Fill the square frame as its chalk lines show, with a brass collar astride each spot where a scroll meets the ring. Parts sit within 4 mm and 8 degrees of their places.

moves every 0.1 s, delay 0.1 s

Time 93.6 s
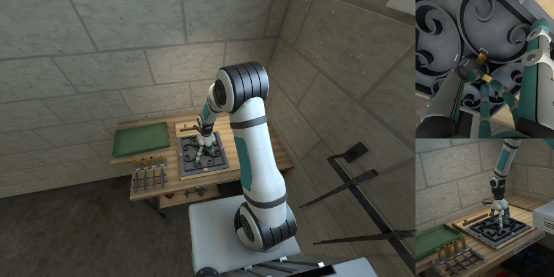C553 R500696381500600500598500480022t500480647i607465634m512517646r490513645l396466637e521550326

R501491499t500499500m500500501r498503501l495498496
R501488499t500499500m501500500r498502501l496499497
R500486501
R496483507500498500500l496499497
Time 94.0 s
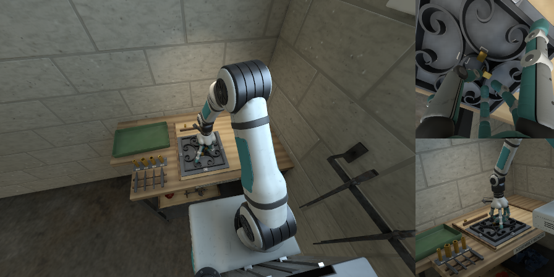C553 R500692381500600500598500480025t500480647i607465635m512517646r488516646l392465633e522548323

R490482516499496500500l496498496
R481486528499493500500
R474492538498490500500l497499497
R470496543498488500500l497499497
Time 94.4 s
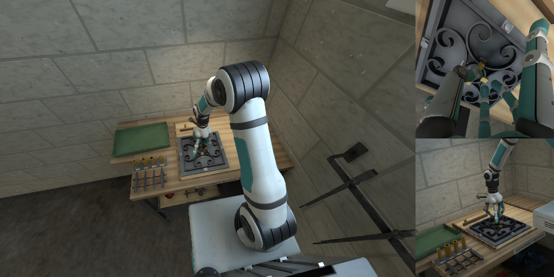C553 R494687390500600499599500488025t500479647i607465635m512517646r488516646l390464632e521549325

R469498545498488501500
R469499545499487501500
R470499545499487501500
R471498543499488501500
